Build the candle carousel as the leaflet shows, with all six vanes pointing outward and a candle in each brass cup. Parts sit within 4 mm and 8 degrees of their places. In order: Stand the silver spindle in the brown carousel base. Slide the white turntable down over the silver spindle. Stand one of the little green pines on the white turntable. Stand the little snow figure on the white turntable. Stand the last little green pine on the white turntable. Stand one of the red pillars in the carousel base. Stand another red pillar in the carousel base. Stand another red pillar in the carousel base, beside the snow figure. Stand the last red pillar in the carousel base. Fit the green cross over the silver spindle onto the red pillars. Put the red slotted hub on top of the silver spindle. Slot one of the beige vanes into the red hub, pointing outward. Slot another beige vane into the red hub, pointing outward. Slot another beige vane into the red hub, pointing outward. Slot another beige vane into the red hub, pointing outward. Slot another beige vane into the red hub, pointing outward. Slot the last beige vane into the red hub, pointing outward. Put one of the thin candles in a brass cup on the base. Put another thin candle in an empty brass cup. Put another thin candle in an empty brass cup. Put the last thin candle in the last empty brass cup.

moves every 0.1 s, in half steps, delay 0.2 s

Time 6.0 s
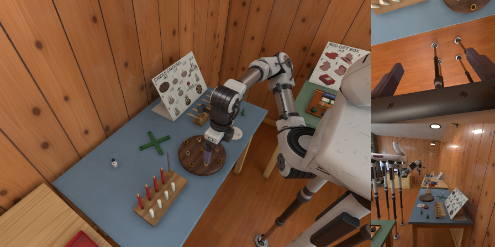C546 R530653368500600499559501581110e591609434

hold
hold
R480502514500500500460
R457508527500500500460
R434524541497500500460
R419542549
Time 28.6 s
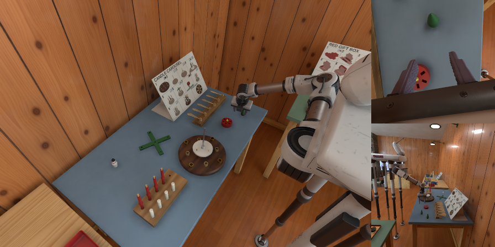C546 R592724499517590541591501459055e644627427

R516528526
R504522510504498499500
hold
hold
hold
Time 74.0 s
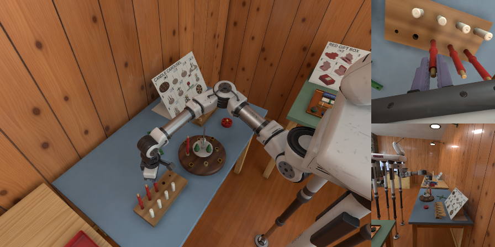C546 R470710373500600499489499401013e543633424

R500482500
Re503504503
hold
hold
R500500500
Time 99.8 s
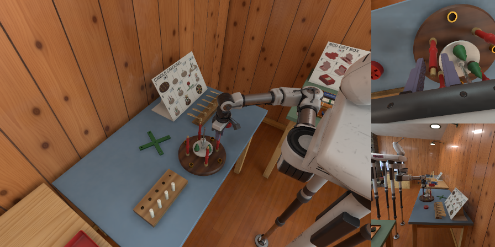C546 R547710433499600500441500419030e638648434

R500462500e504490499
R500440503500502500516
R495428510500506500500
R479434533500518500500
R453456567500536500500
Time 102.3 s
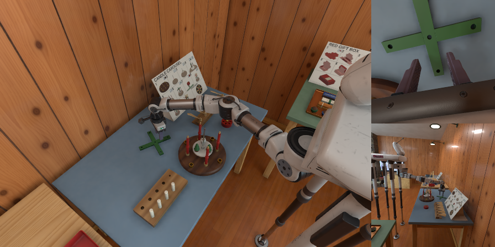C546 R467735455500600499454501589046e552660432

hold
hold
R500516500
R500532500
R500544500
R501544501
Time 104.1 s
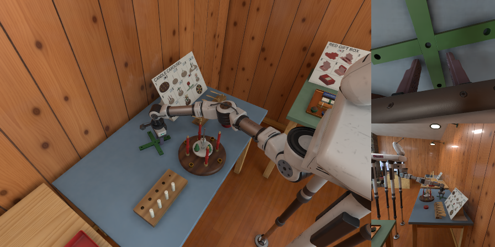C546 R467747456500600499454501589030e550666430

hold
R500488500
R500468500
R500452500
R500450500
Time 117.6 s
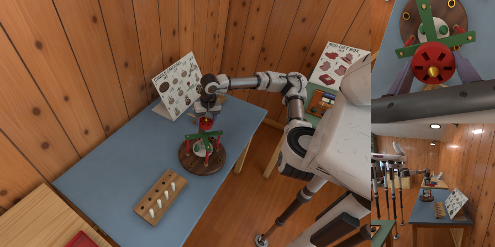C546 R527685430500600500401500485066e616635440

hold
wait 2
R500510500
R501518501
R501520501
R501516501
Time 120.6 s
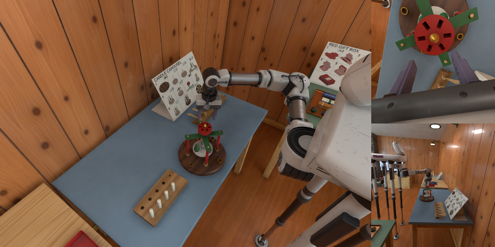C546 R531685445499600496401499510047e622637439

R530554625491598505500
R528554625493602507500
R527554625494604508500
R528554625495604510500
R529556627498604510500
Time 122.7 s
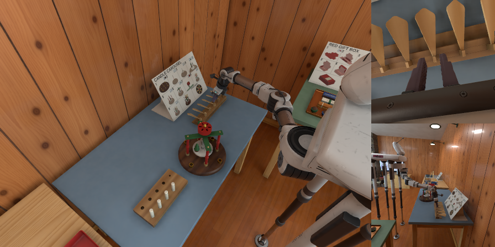C546 R552728528478596515559501581024e610661442

R499534501
R500518500
hold
hold
R500500500500500500476
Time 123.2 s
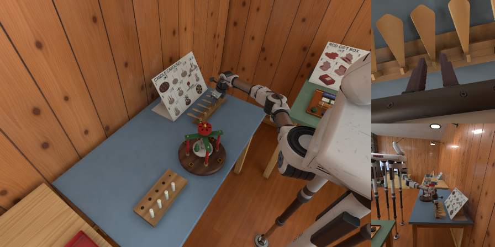C546 R552735528478596515558501581024e608664442

hold
R500500500
hold
hold
hold
R500496500
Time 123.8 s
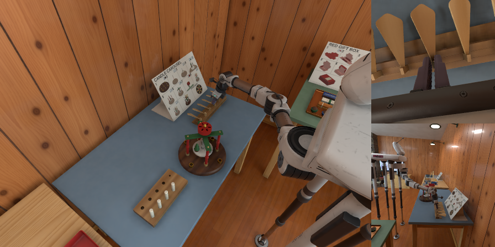C546 R552735528478596515558501581005e608664442

R500478500
R500460500
R500450500
R500454500
R499472501
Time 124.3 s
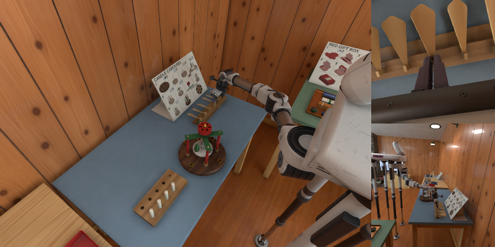C546 R552728528478596515559501581005e610661442

hold
R499500499
hold
hold
R495480483500492500500
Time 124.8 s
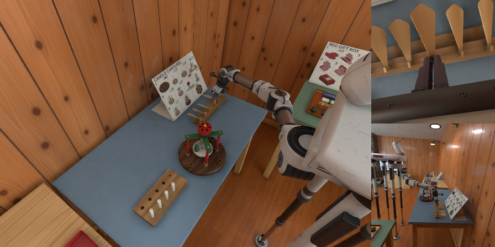C546 R552725528478596515558501581005e610659442

R488460461500482500500
R482434437499466501500
R475422419500450503500
R472414403500436503500
R469412394499426501500
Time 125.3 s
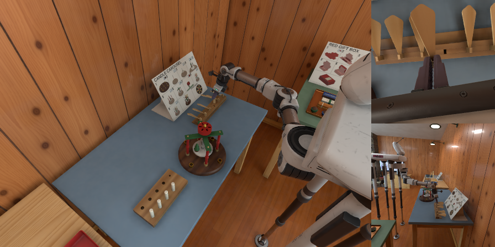C546 R548714517475596510540500592005e619654441

R469414389497418503500
R469416386497412503500
R469420383497410503500
R470422380497412503500e497478500
R470426377496418501500e494480500
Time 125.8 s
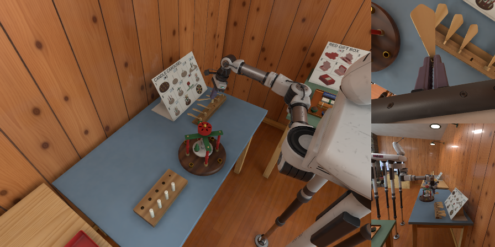C546 R540691487472596490465500594005e627646439

R470430377496424501500e489484503
R468432376496434501500
R468440376497448500500
R467446375499470501500
R464452374499486501500
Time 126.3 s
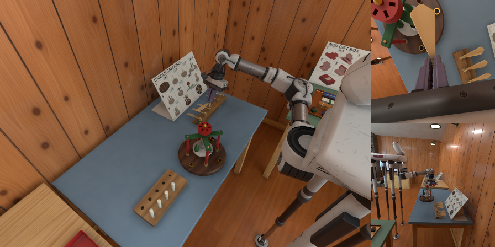C546 R533676460481595476423500563005e625641439

R464464374
R464478377
R469502394
R475520419e486506505
R484534451e491518505
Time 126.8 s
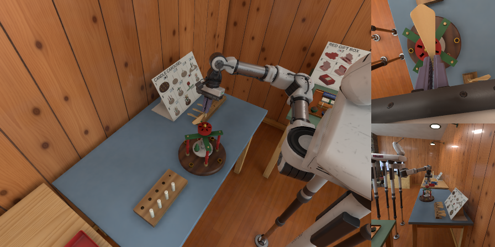C546 R525669430482595475419500558005e623635439

R492536480e496520504
R499524496e501512501
Re500504500
hold
hold
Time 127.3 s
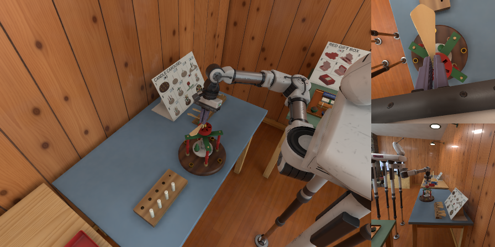C546 R523675424482595474419501558005e622638439

hold
hold
R500508500
R500516500
R500520500
R500516500
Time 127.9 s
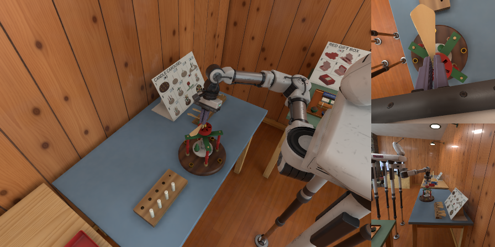C546 R523676424482595474419500558005e622638439

R500516500
R500518500
R500522500
R500520500
R500514500
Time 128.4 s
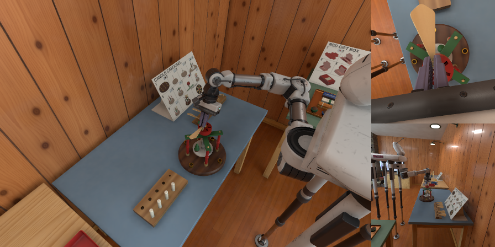C546 R523681424482595474419501559005e622640440

hold
R500500500
hold
hold
R500500500500500500514
R500500500500500500506
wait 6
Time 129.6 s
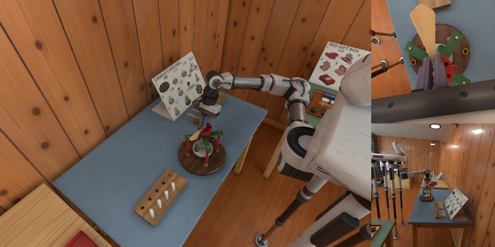C546 R523683424482595474419500559011e622641440

R500488503500496500513
R501466507500488500500
R505462523500468500500
R507478548501442499500e469510510
R509502565501420499500e454512513
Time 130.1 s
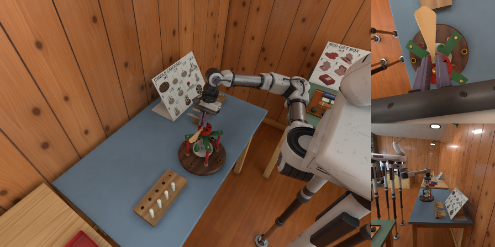C546 R524678426484595473414500550018e621639440

R511516570501408499500e452492510
R514524564501402499500e458452502
R514524558503400500500e459438497
R513526557503402500500e458444496
R511526555501402501500e456460497
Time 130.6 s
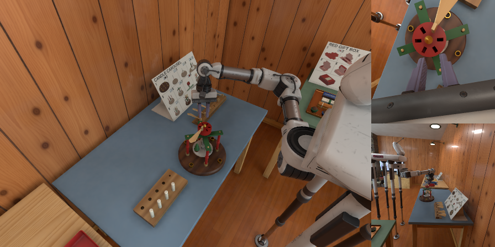C546 R527681443510595472405500468024e610634441

R510528554501400501500e462470497
R508528553501400501500e467490500
R507528551501400501500e477504502
R506530550501402501500e484492498
R504528551501402501500e492486497
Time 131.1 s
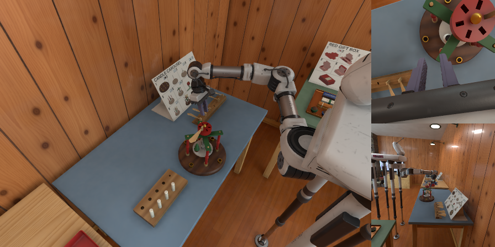C546 R529688455525596486454499411024e601629441

R503528550501400501500e501494499
R501530548501400501500
R500532547501400501500
R499530545500402503500
R497532544499400501500
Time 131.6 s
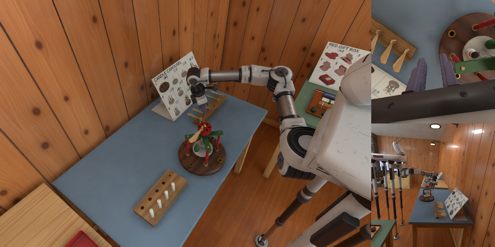C546 R529696468524596513545501411024e602629441

R497534544499400501500
R494536544500400500500
R496536542500402500500
R495538541500400500500
R495540541499400501500
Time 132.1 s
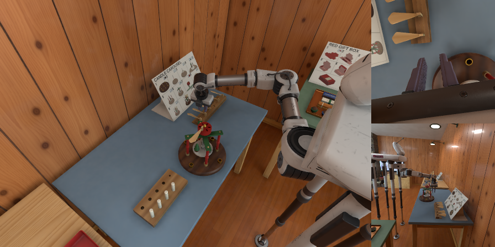C546 R528704478508597525594501467024e610634441

R495544541499400501500
R496548539499402501500
R496552539500404500500
R498554535500414500500
R498554530500426500500
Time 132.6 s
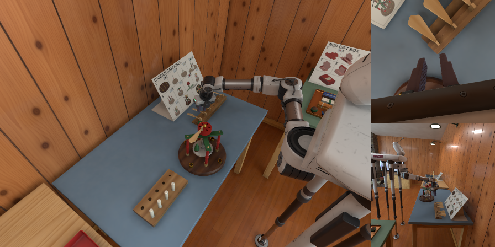C546 R527717489484597520583502556024e617644441

R498550521501444501500
R498544510501466501500
R498532504500484500500
hold
hold
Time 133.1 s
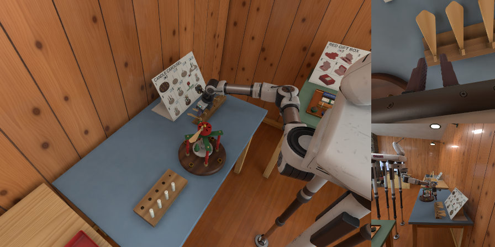C546 R527727493478597513559503581024e617653442

hold
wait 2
R501518501501502499500
R500534503503502497500e494522500
R499542501
R497532500
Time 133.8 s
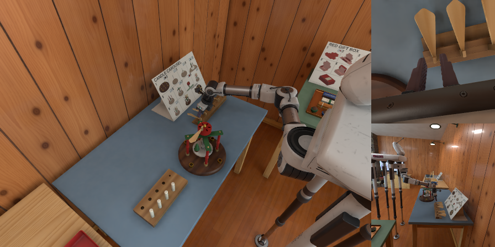C546 R527731493479597514560501580024e616655442

R500518500
R500508500
R500502500
R500500500500500500476
hold
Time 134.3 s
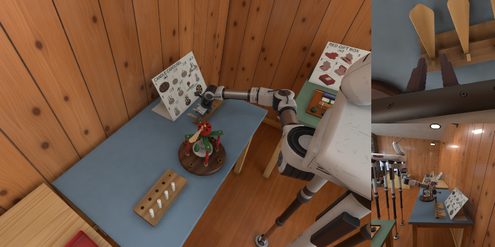C546 R527735493479597515560501580024e616658442

hold
hold
hold
hold
R500498500
R500480500
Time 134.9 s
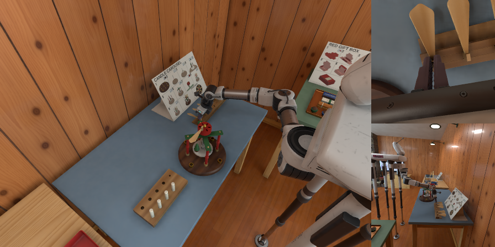C546 R527735493479597515560501580005e616658442

R499460501
R499448501
R499454501
R500472500
hold
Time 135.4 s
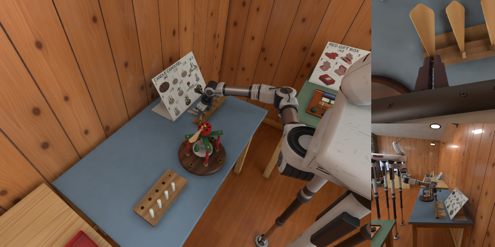C546 R527726493479597515560501580005e616653442

hold
hold
R499480484500502500500
R500456467500506500500
R499426449501512501500
R498412436501518501500
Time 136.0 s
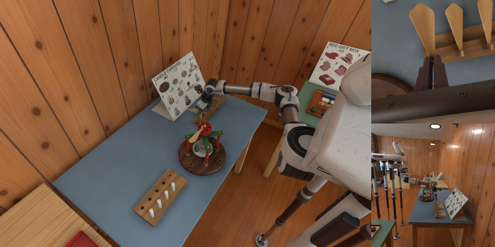C546 R526721490479597515561501579005e618650441

R496400426501522501500
R497396421500526500500
R497394415500528500500
R496398411501530501500
R497402407501530501500
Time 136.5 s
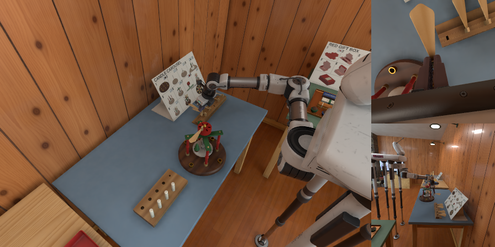C546 R526697472482596521575500566005e623633438

R497406404500530503500
R496416399500526500500e493464490
R496430397500524500500e486480497
R496454402500518500500e483494502
R497476418500514500500e481508509
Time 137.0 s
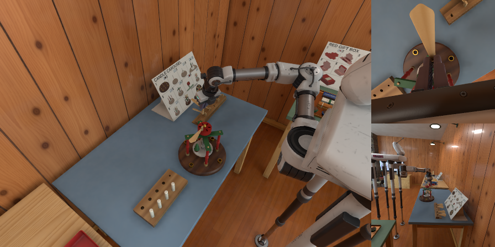C546 R525676450486596526588500548005e623621435

R496504446e483522514
R496522476e488520511
R500522494
R500510497
R500502500500502500500
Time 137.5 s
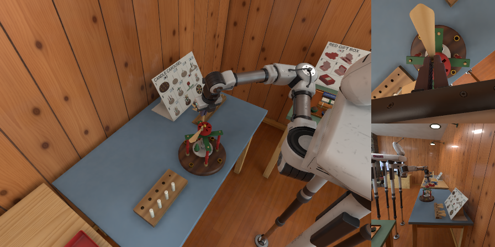C546 R524675436488596527591500541005e620623436

R500500500
hold
hold
R499506499504498499500
R496514498507498496500
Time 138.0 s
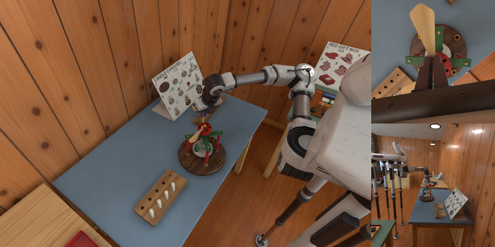C546 R524675436488596527592500540005e620623436

R496516498
R497514500
R500516500
R501520501
R501522501
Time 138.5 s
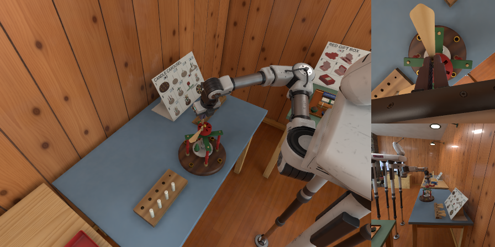C546 R524679436490595530591497541005e618623437

R501520501
R500514500
R500506500
hold
hold
